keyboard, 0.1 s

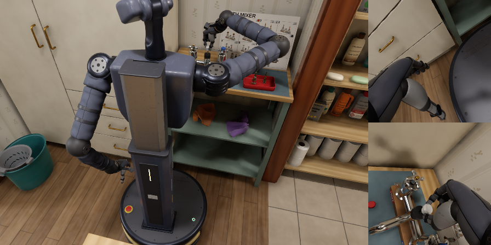R 143 660 1329, -1 100 1, -52 -2 85, 8, tips 12 30 123, 16 63 125, 7 45 63, -10 43 56, -22 41 51. L -334 1264 901, 0 100 0, -16 0 -99, 96, tips 15 12 123, 21 -106 124, 4 -106 125, -13 -107 122, -28 -104 102. Base. Camera 1673, 1 68 73, 100 -1 0

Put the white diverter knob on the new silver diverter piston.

R> r4 x8
